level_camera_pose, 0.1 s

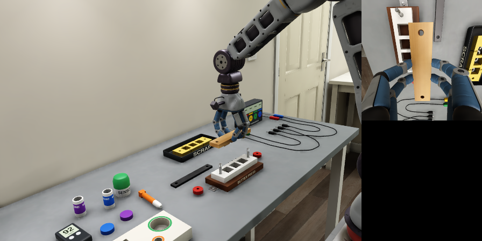R 146 364 941, 0 100 0, -70 0 72, 33, tips 18 -24 145, 18 25 146, -18 25 146, -18 -25 146. Base. Camera 483, -2 30 95, 100 7 0
R536591485500600500430500572033t500500500i500500500m500500500r500500500 B500500500

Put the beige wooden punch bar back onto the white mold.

R537592472500600500431501572018t500527488i500460480m500460480r500539480
